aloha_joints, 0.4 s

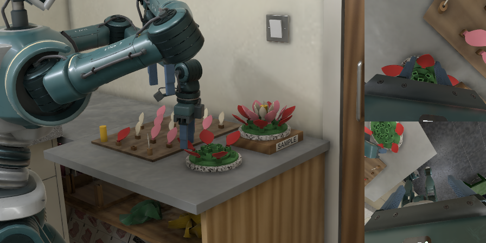R joints 116 45 -86 124 -62 98 -99, 322 -145 1148, 0 0 -100, 0 -100 0, 110. L joints 95 19 -111 90 -82 75 28, 458 65 920, -6 5 -100, 65 76 0, 48. Torso joints 426. Base. Camera -133 -1489 1472, 34 90 -28, 93 -37 -6
[1.666, 0.333, -1.932, 1.565, -1.433, 1.311, 0.482, 0.44, 2.028, 0.786, -1.503, 2.156, -1.080, 1.708, -1.724, 1.00, 0.426, 0.000, 0.000, 0.000]

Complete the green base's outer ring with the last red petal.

[1.684, 0.339, -1.920, 1.573, -1.419, 1.329, 0.482, 0.53, 2.028, 0.787, -1.503, 2.156, -1.080, 1.708, -1.724, 1.00, 0.426, 0.000, 0.000, 0.000]
